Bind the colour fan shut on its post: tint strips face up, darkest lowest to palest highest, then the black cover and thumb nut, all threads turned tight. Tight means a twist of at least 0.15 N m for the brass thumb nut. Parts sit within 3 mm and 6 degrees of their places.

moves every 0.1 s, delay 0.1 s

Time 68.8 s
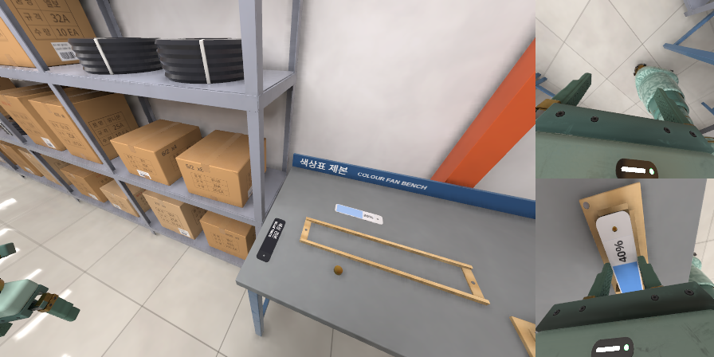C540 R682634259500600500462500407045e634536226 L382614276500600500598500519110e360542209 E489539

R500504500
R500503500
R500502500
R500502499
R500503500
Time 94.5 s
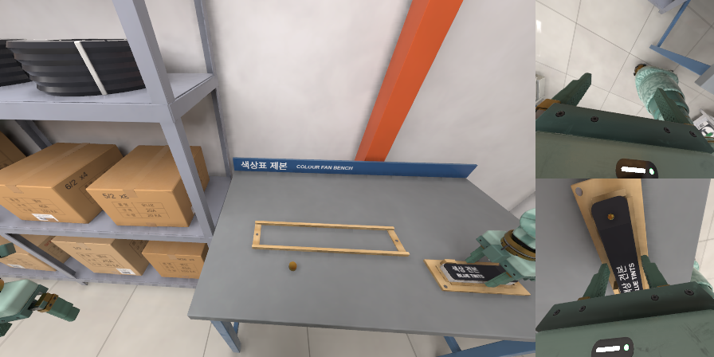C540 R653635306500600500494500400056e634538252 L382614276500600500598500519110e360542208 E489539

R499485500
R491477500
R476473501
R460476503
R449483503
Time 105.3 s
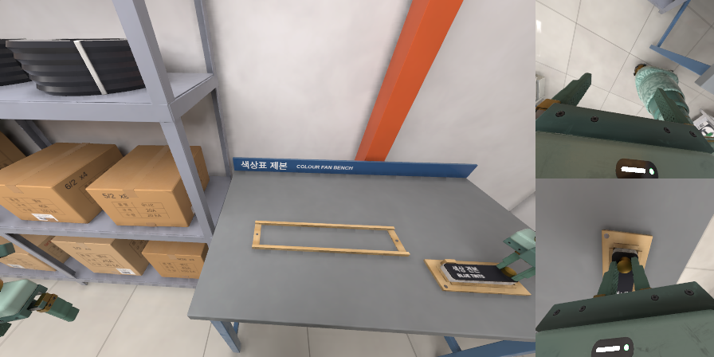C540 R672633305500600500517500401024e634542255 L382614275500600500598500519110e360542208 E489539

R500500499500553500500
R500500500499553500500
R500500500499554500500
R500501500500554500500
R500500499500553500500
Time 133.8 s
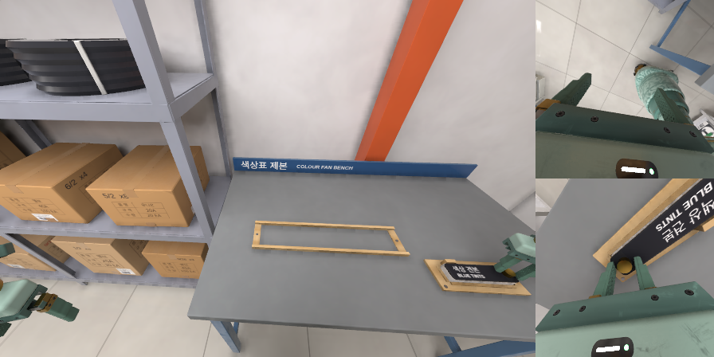C540 R672633305500600500415500552033e633539258 L382614275500600500598500519110e360542208 E489539

R500500500500500500497
hold
R500499500500500500497
hold
R500499500500500500497
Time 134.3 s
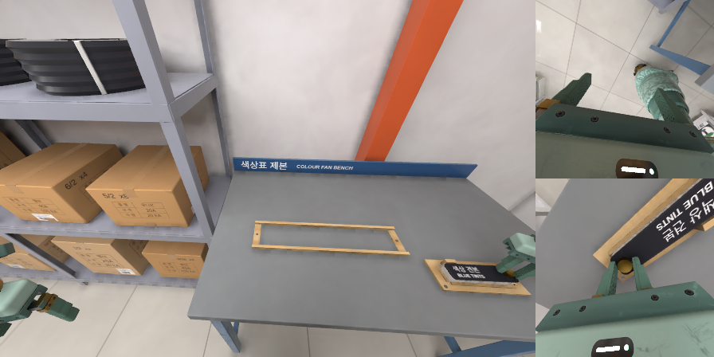C540 R672633305500600500414500552027e633540258 L382614275500600500598500519110e360542208 E489539

hold
R500499499500500500497
hold
R500500499500504500497
R500500500500520500500
R500501500500537500500
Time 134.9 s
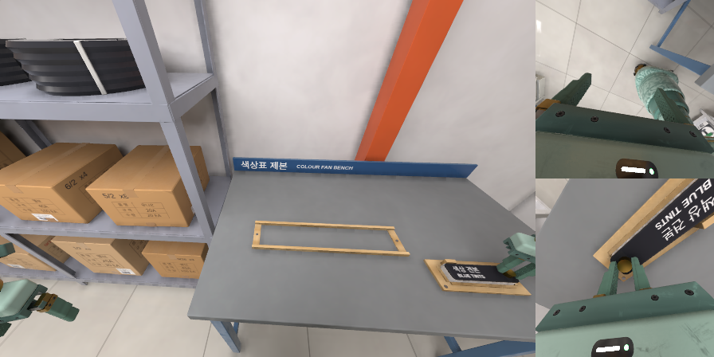C540 R672633305500600500418500557024e633539258 L382614275500600500598500519110e360542208 E489539

R500501500500546500497
R499501499500544500500
R499501499500527500500
R500501500500510500500
hold
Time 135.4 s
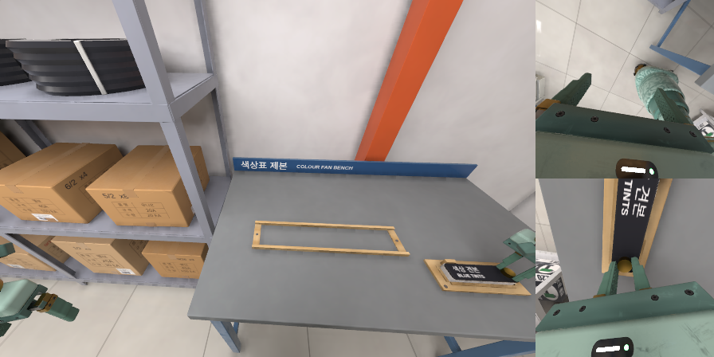C540 R672633305500600500469500595024e633539258 L382614275500600500598500519110e360542208 E489539

hold
R500501500500502500490
R500501499500518500490
R500501499500535500490
R500501500500542500500
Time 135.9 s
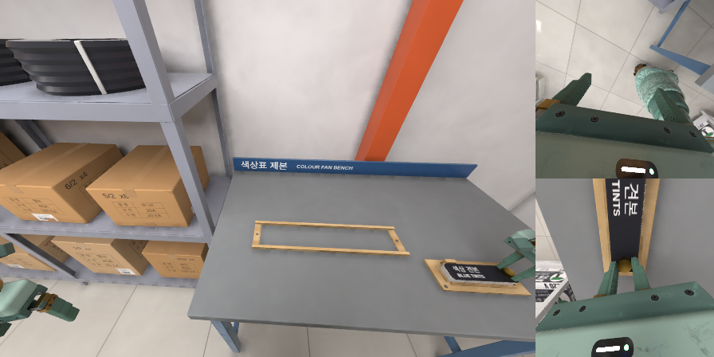C540 R672633305500600500489500599024e633539258 L382614275500600500598500519110e360542208 E489539

R500501500500540499500
R500501500500525499500
R500501500500509500500
hold
hold
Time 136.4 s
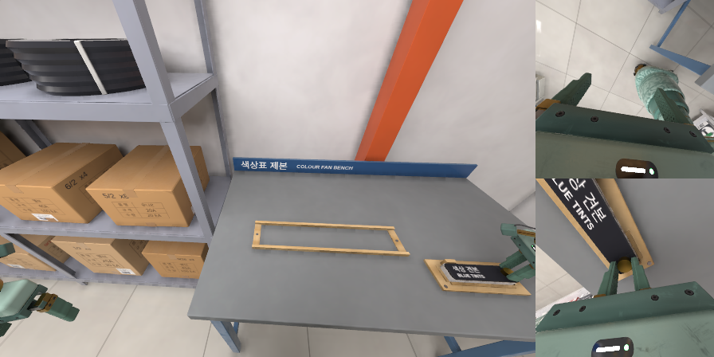C540 R672633305500600500536500593024e633539259 L382614275500600500598500519110e360542208 E489539

R500501500500506500500
R500501500500518500500
R500502500500526500500
R500501500500529500500
R500501500500530500500
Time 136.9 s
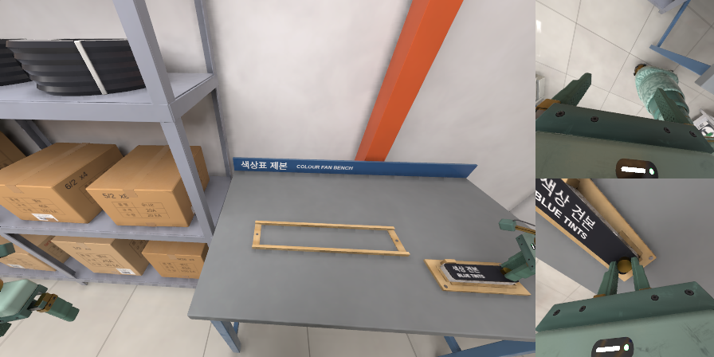C540 R672633305500600500561500579024e633539259 L382614275500600500598500519110e361542209 E489539

R500501500500530500500
R500501500500529500500
R500501500500529500500
R500501500500524500500
R500501500500512500500
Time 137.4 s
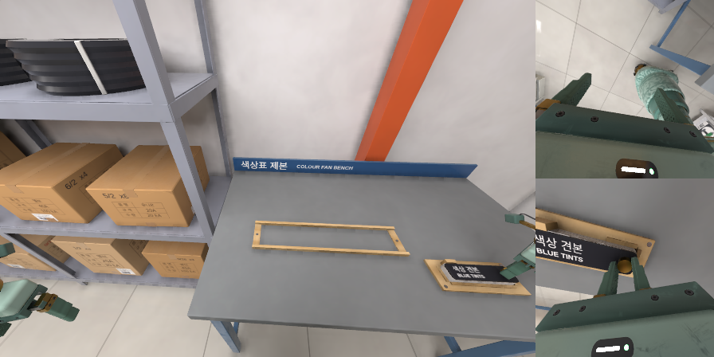C540 R672633305500600500593500536024e633539259 L382614275500600500598500519110e360542208 E489539

hold
hold
R500501499500500500540
R500501499500500500540
R500501499500500500538
hold
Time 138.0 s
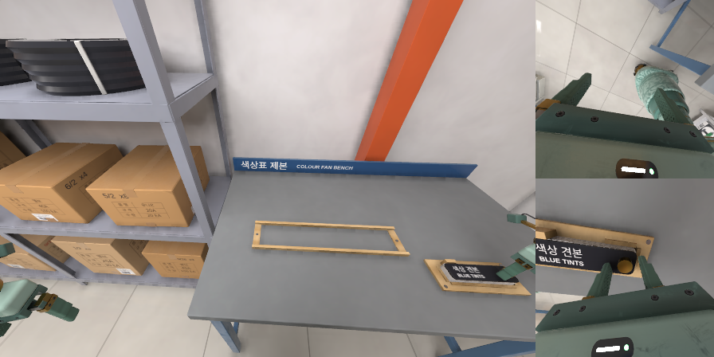C540 R671634305500600500595500531062e633539259 L382614275500600500598500519110e360542208 E489539

R500499500
hold
R500498500
R500491500
R500481500
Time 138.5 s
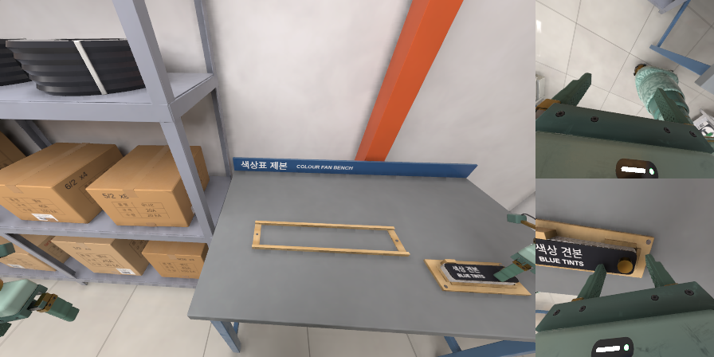C540 R671633305500600500595500531069e633539259 L382614275500600500598500519110e360542208 E489539

R498468498
R493460496
R484460491
R475464485
R468476480
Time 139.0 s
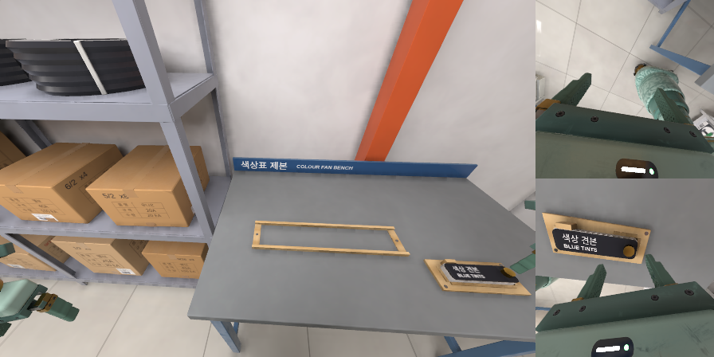C540 R668617304501600500595499531069e630521257 L382614275500600500598500519110e360542208 E489539

R465487479
R471495483
R480499488
R490500494
R497500498
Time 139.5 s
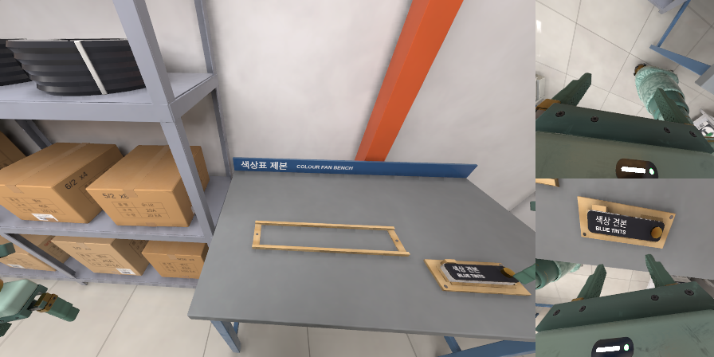C540 R653610295501600500595499531069e624504252 L382614275500600500598500519110e360542208 E489539

hold
hold
hold
hold
hold
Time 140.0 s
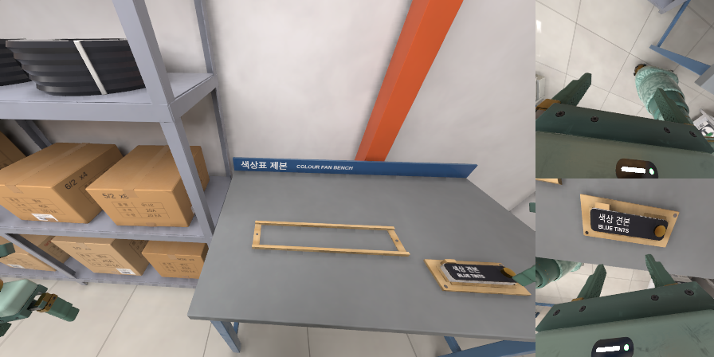C540 R652610294500600500595500531069e624503252 L382614275500600500598500519110e360542208 E489539

hold
hold
hold
hold
